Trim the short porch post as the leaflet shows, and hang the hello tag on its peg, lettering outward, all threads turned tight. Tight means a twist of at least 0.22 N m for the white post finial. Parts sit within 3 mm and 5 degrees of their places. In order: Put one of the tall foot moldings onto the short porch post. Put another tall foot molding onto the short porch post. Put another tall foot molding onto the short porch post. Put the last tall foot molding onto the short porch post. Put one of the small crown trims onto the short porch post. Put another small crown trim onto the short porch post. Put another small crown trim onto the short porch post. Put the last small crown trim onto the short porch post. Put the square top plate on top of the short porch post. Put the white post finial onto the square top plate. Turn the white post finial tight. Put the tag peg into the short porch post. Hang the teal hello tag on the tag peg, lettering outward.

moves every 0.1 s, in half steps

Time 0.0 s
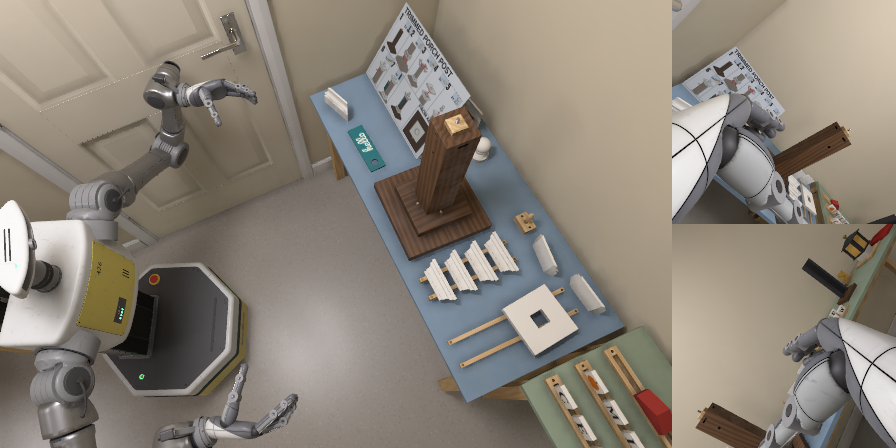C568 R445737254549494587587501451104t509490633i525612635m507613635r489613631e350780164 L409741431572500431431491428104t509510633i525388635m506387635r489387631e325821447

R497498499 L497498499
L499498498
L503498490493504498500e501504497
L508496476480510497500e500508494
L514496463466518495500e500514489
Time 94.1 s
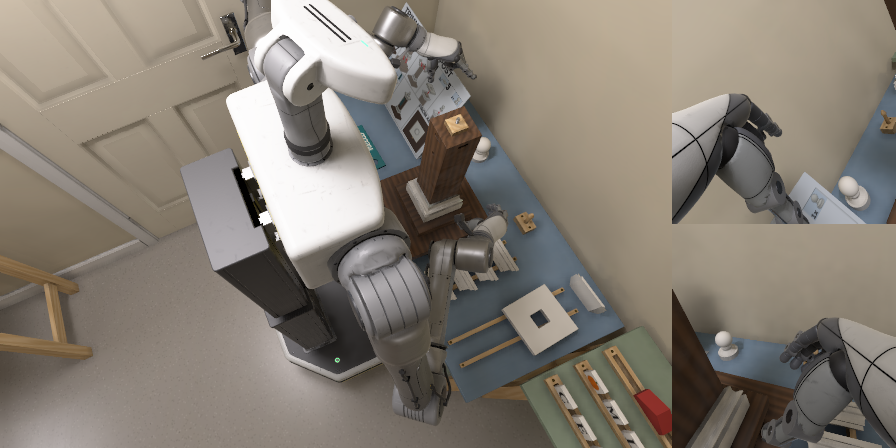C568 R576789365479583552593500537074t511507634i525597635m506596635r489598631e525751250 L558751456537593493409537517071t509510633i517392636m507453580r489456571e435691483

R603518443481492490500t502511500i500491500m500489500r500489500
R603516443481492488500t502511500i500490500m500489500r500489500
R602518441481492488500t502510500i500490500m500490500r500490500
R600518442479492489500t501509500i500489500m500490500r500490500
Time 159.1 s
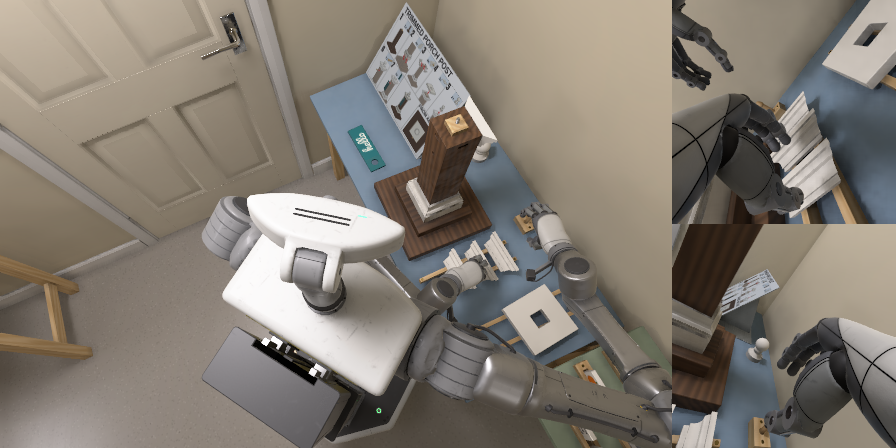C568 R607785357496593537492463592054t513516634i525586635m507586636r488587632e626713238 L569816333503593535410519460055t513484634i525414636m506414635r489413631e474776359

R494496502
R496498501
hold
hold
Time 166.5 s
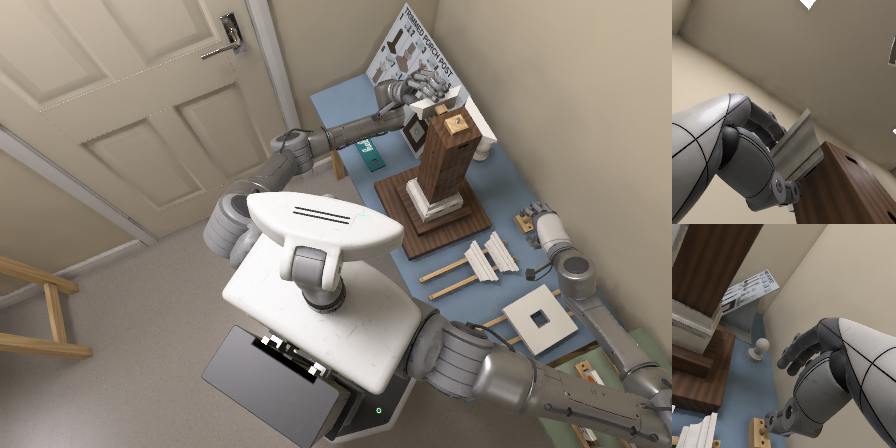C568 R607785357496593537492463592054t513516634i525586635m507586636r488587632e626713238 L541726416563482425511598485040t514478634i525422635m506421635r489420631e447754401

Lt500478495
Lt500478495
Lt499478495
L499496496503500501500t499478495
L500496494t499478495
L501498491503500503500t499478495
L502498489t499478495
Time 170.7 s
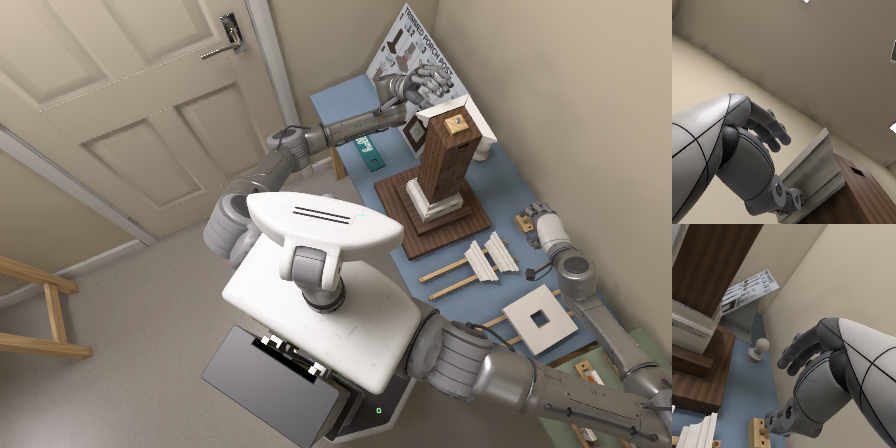C568 R607785357496593537492463592054t513516634i525586635m507586636r488587632e626713238 L543719414564485424509599487056t513486634i525414635m506414635r489414631e445753402

L500498489t501497500
L499498492t501496500
Lt501495500
hold
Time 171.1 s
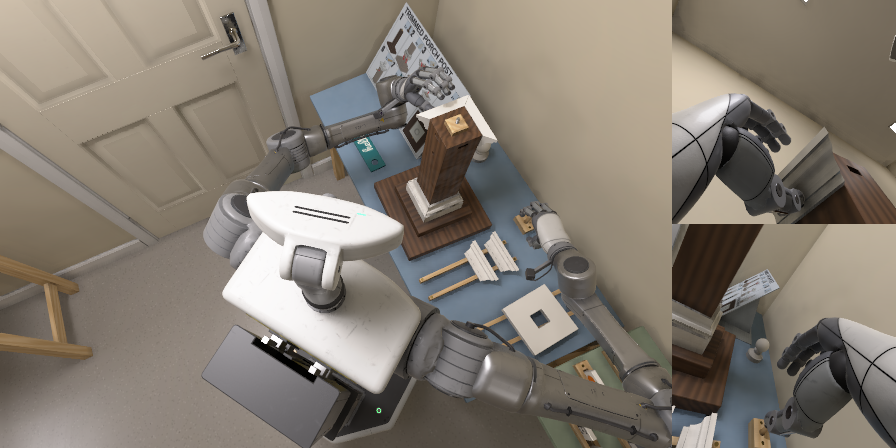C568 R607785358496593537492463592054t513516634i525586635m507586636r488587632e626713238 L543719412564485424509599487056t512487634i525414635m506414635r489414631e445753402

Lt501494500
hold
L496496500t501493500
L492496507
L483498517499502498500t501492500
L471500526
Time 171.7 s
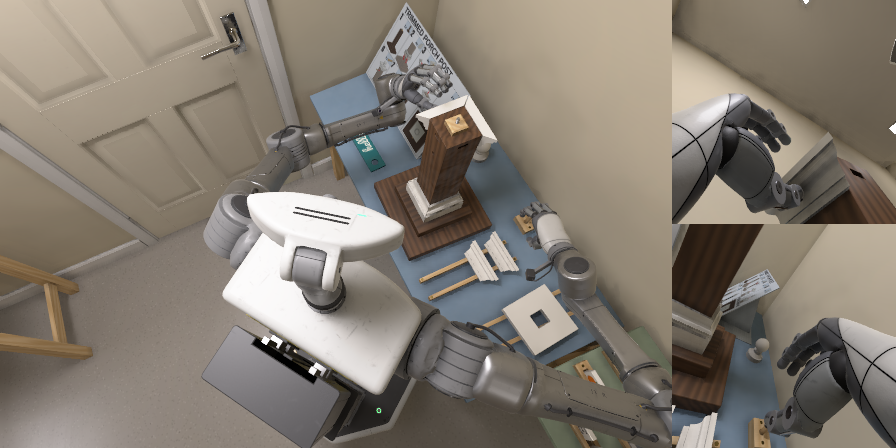C568 R607784357496593537492463592054t513516634i525586635m507586636r488587632e626713238 L541719414563484424509599487050t513480634i525414635m506414635r489414631e445752402

L464504528502502499500t500501500
L464504524t499504500
L475500513
L487498505
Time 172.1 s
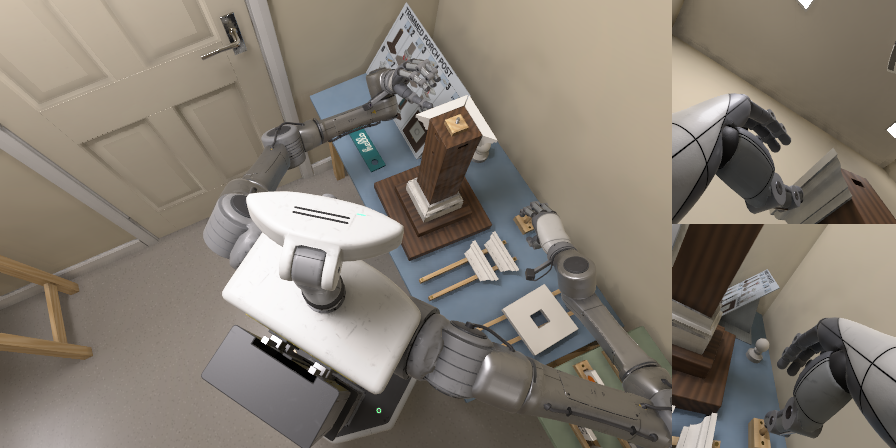C568 R607784357496593537492463592054t513516634i525586635m507586636r488587632e626713238 L535720419563485423509599488053t513483634i525414635m506414635r489414631e442751404

hold
hold
hold
L479514490498494505500t500501500m500499500
L461530480495488510500
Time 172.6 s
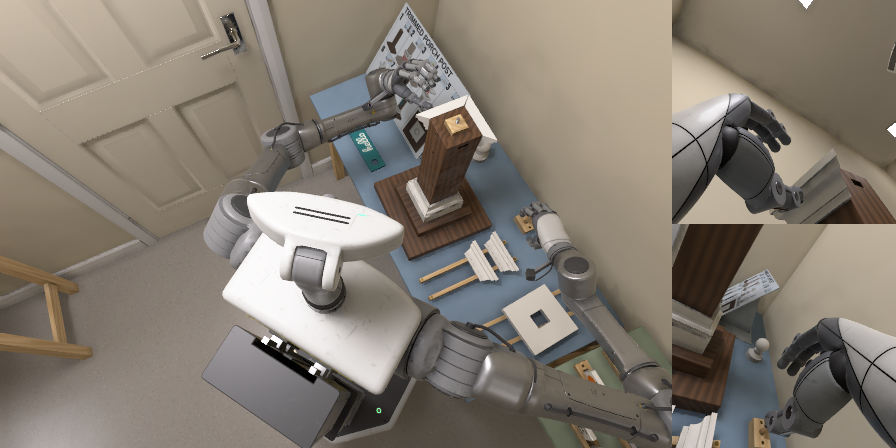C568 R607785357496593537492463592054t513516634i525586635m507586636r488587632e626713238 L534721418564486424508599488053t513484634i525414635m506414635r489414631e439752403

L440548464494480517500
L432560448491476522500
L440570435491476527500
L456572427491476527500
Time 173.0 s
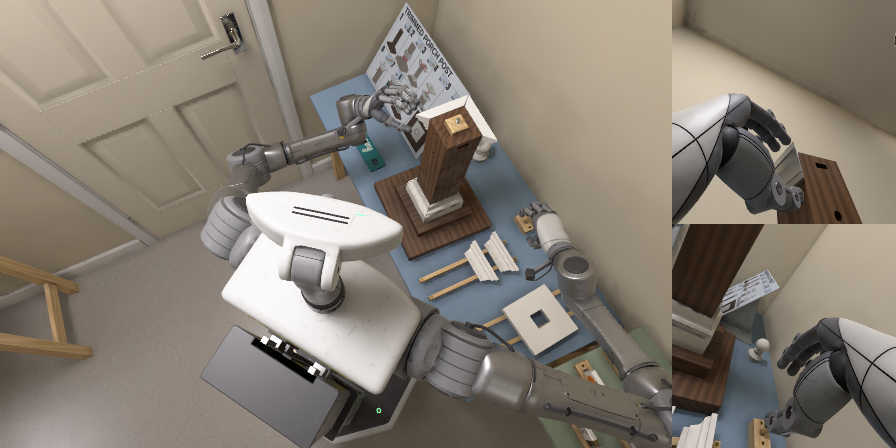C568 R607784357496593537492463592054t513516634i525586635m507586636r488587632e626713238 L524732411575491435496598483054t513484634i525414635m506413635r489414631e413762393

L474572418491478529500
L489574412492480531500
L503572409495482532500
L513572408495484532500
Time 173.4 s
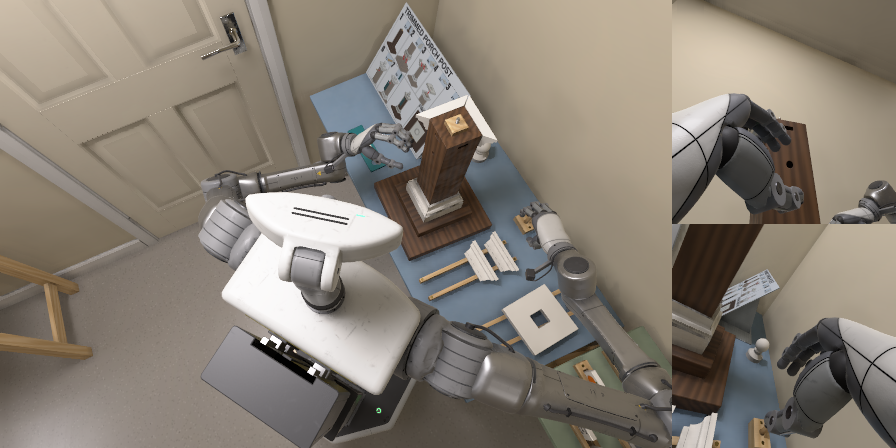C568 R607784357496593537492463592054t513516634i525586635m507586636r488587632e626713238 L521750391586508449476594474054t513484634i525414635m506413635r489414631e396769377

L522572409495484532500
L532570412497486533500
L541568415498488535500
L549568418498488535500
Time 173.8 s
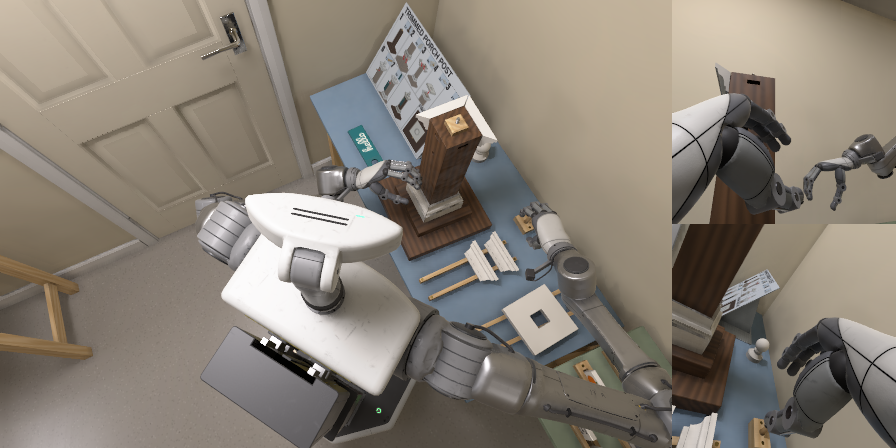C568 R607784357496593537492463592054t513516634i525586635m507586636r488587632e626713238 L528766373586528458457584468054t513484634i525414635m506413635r489414631e392775364

L556570422499488537500
L564570425501490538500
L571568431502492540500
L576570440503492542500
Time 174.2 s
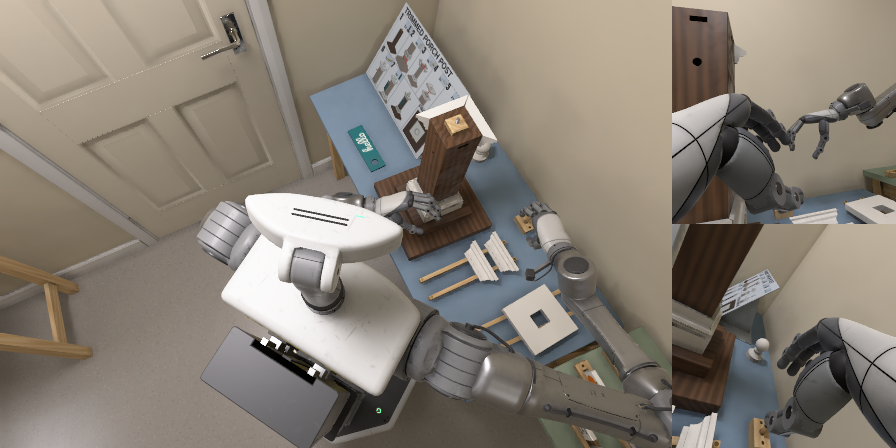C568 R607784357496593537492463592054t513516634i525586635m507586636r488587632e626713238 L541782358579550464438570463054t513484634i525414635m506413635r489414631e401781359

L583570448505492543500
L590570454506492545500
L594570466506492547500e626504535
L597570475509492548500e640494540
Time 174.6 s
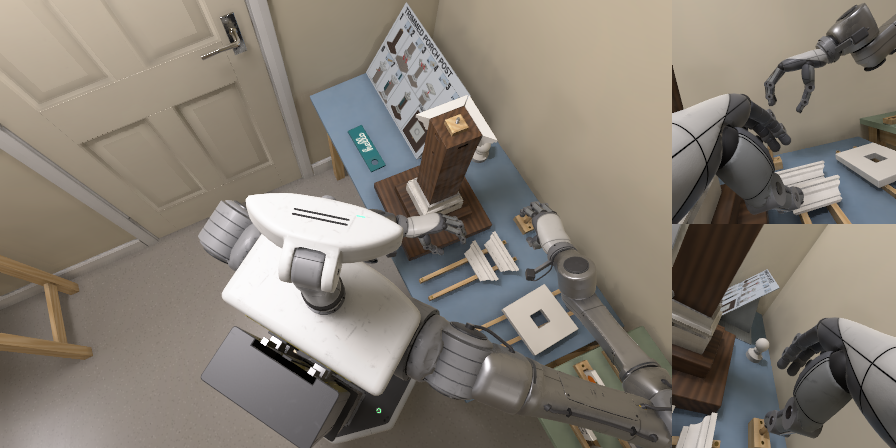C568 R607784357496593537492463592054t513516634i525586635m507586636r488587632e626713238 L559799348560574470422548461054t513484634i525414635m506413635r489414631e422785362

L600570487511494547500e649482539
L597564496512494545500
L578550503509496537500
L555534505508498527500
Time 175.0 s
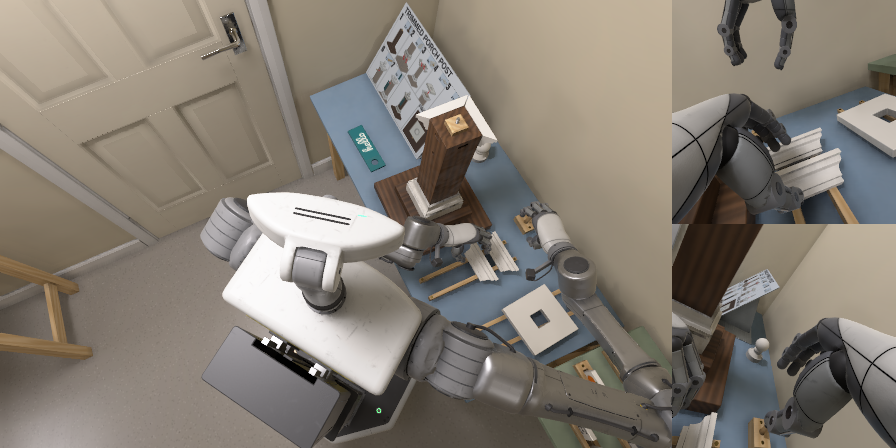C568 R607785357496593537492463592054t513516634i525586635m507586636r488587632e626713238 L577814347536591478412525460054t513484634i525414635m506413635r489414631e450781367

L529516504506498515500
L510502503
hold
hold
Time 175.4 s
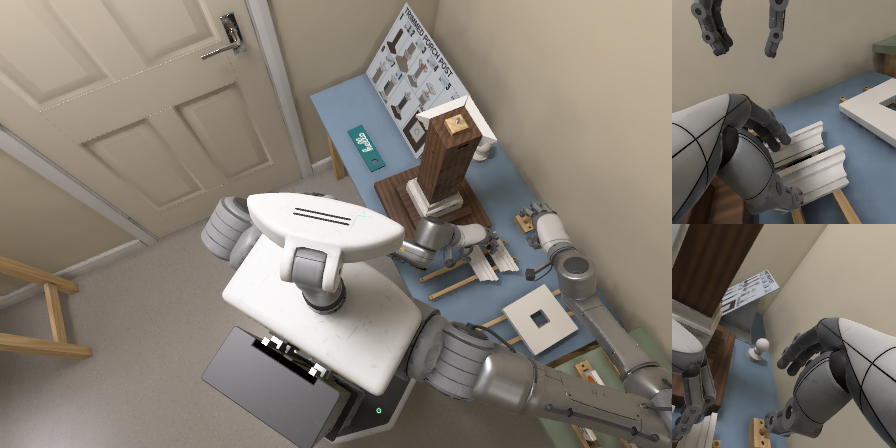C568 R607784357496593537492463592054t513516634i525586635m507586636r488587632e626713238 L581816348529593480411519459054t513484634i525414635m506413635r489414631e457779368

L499498498
hold
L502498499
L502498499
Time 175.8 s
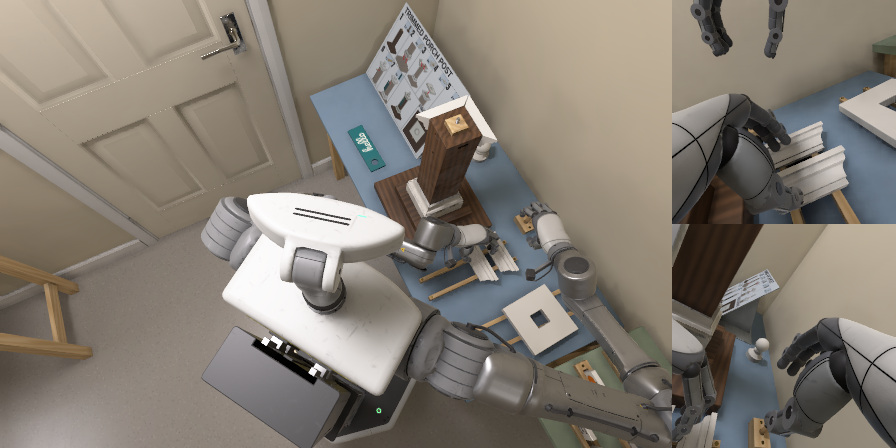C568 R607785357496593537492463592054t513516634i525586635m507586636r488587632e626713238 L581816348529593480411519459054t513484634i525414635m506413635r489414631e457779368

hold
hold
L497508497
L498518494
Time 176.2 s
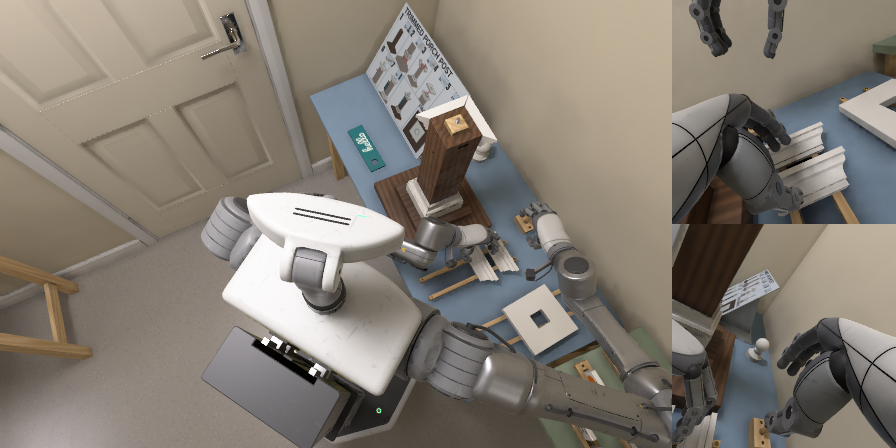C568 R607785357496593537492463592054t513516634i525586635m507586636r488587632e626713238 L582817348529593480411519459054t513484634i525414635m506413635r489414631e458779367

L501530491
L502540489
L502542489
L502536489e506506481
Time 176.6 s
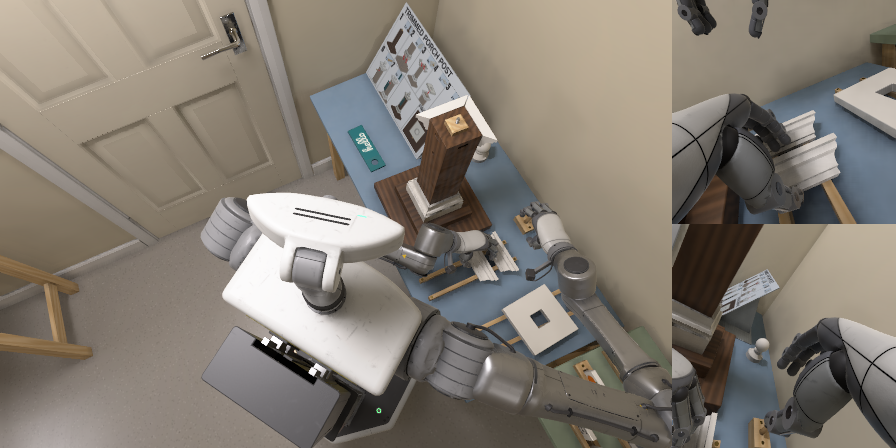C568 R607785357496593537492463592054t513516634i525586635m507586636r488587632e626713238 L582824346529593480411519459054t513484634i525414635m506413635r489414631e458781362

L501526491e507502489
L500514494
L499506498
hold
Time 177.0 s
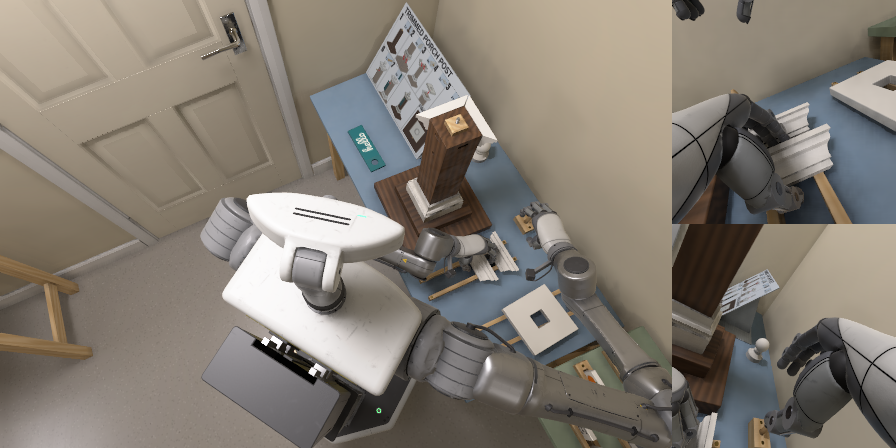C568 R607785357496593537492463592054t513516634i525586635m507586636r488587632e626713238 L583829345530593480411520459054t513484634i525414635m506413635r489414631e458781361

hold
Lt500498500i500502500m500502500r500502500
Lt501495500i500505500m500505500r500505500
Li500505500m500508500
Lt501495500i500505500m500505500r500505500
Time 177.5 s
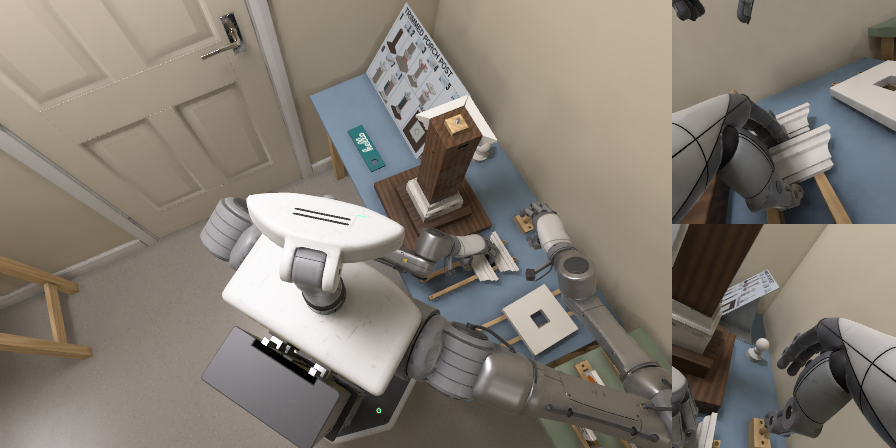C568 R607785357496593537492463592054t513516634i525586635m507586636r488587632e626713238 L583829345530593480411520459046t513481634i525418635m506418635r489415631e458781360

Lt501496500i500505500m500505500r500505500
Li500502500m500501500r500507500
Lt501488498i499506499m500503499r500508500
Lt502479495i499510497m500504498
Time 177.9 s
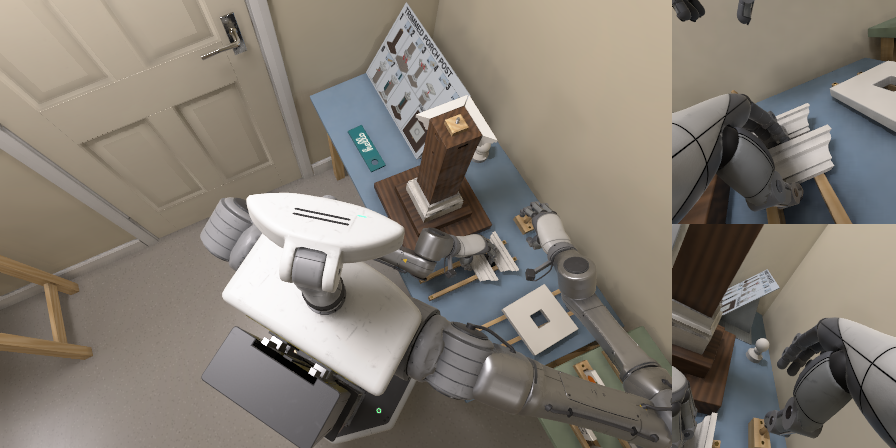C568 R607785357496593537492463592054t513516634i525586635m507586636r488587632e626713238 L583829345530593480411520460043t514479634i525420636m506421635r489419632e459781360

Lt502478495i499511497m500506498r499505500
Lt502478495i499513497m500508498r499505500
Lt501479495i499514498r500503499
Lt501479495r500504499
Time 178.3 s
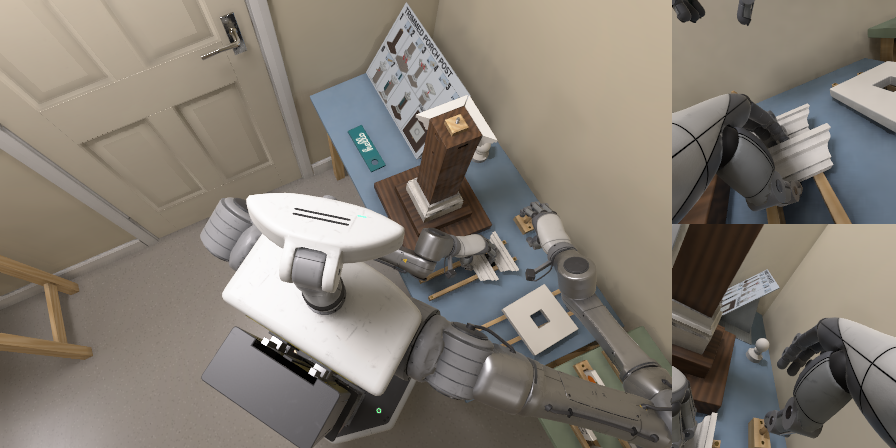C568 R607785357496593537492463592054t513516634i525586635m507586636r488587632e626713238 L583828345530593481411520460040t514477634i525421635m506421635r489420632e459781360

Lt501479495
L497500499t501479495r499503499
L497492499t501479495i499513497
L497480499t501478495r500502500
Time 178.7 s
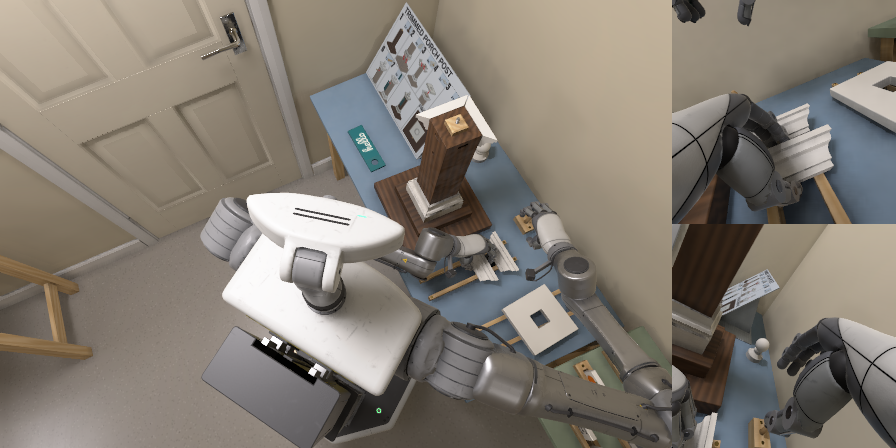C568 R607785357496593537492463592054t513516634i525586635m507586636r488587632e626713238 L583828345530593480411520460040t514478634i525421635m507421635r488421631e459781361

L496460500t501478495
L492442501499500496500t501478495
L475426507502502489500t501478495
L455416512503504480500t501480496i499511498m500507499e441500532
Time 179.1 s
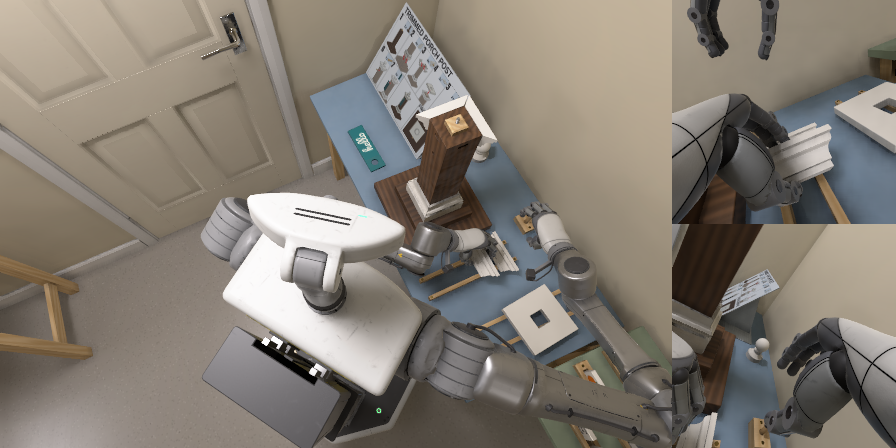C568 R607785357496593537492463592054t513516634i525586635m507586636r488587632e626713238 L580815346535592481412525460040t514478634i525421635m507421635r489421631e455781364

L434410518505506466500t501483496i499510498m500506499
L418406521506504457500t501481496i499511498
L412406522507500455500t501479495m500507498
L413408519509498454500t501479495
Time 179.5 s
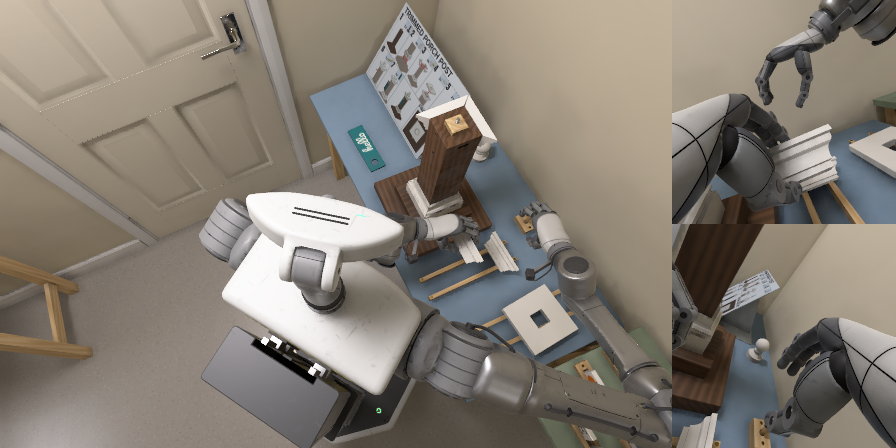C568 R607784358496593537492463592054t513516634i525586635m507586636r488587632e626713238 L566797350557581483420548463041t514478634i525421635m507421635r489421631e433784364

L416408520512496451500t501479495
L417408522514492450500t501480495
L420408525514490452500t501480496
L423408528516490451500t501480496
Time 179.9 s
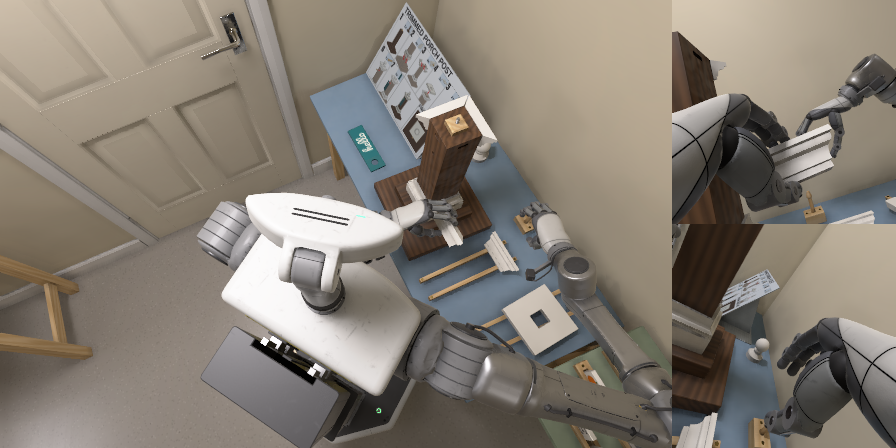C568 R607784357496593537492463592054t513516634i525586635m507586636r488587632e626713238 L548773356584555495447578467041t514478634i525421635m507422635r489421631e412788345

L428408535518488451500t501480496
L430408543521488452500t501480496
L437410549524490455500t501480496
L442412556527492456500t501480496
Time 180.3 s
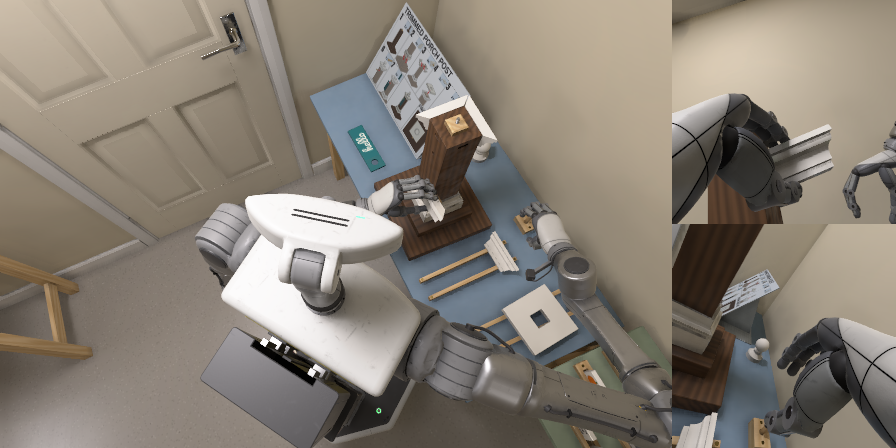C568 R607784357496593537492463592054t513516634i525586635m507586636r488587632e626713238 L535752366597524508478595478041t514478634i525421635m507422635r489421631e408790322

L447416564525494459500t501480496m499506499
L452418571526496461500t501480496
L460418576527500462500t501480496i499510498e552508543
L468424576526502465500t501480496m500506498
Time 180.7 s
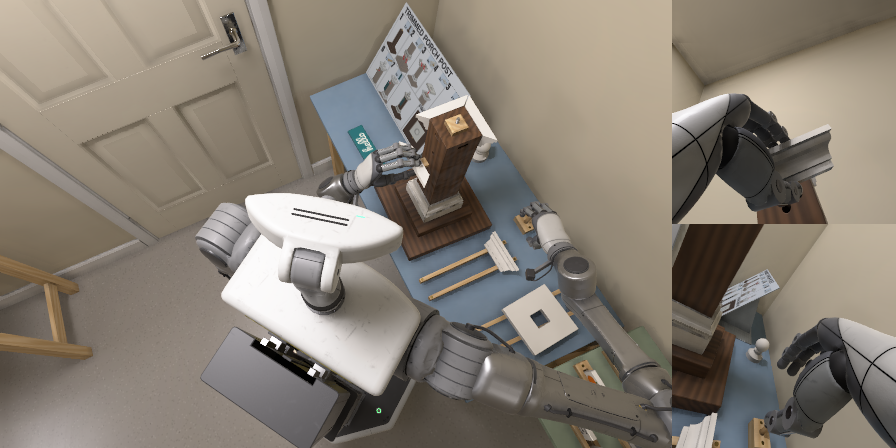C568 R607784357496593537492463592054t513516634i525586635m507586636r488587632e626713238 L526734381599495510505600497041t514478634i525421635m506422636r489421631e415792325

L487442562520502473500t501481496
L506458540515502482500t501481496
L519476517507502489500t501481496
L522490501t501480496
